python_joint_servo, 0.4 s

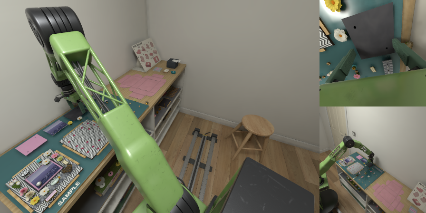R joints 2 44 92 0 44 71, 927 -29 46, 0 0 -100, 96 29 0, 104. Torso joints 538. Base. Camera -2 131 671, 52 -58 -63, -74 -67 0
arm.servo_j([0.033, 0.765, 1.600, 0.000, 0.775, 1.242])
arm.gripper.move(0.104)
torso.move(0.538)
base.move(0.000, 0.000, 0.000)

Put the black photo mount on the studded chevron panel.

arm.servo_j([0.033, 0.781, 1.610, 0.000, 0.750, 1.243])
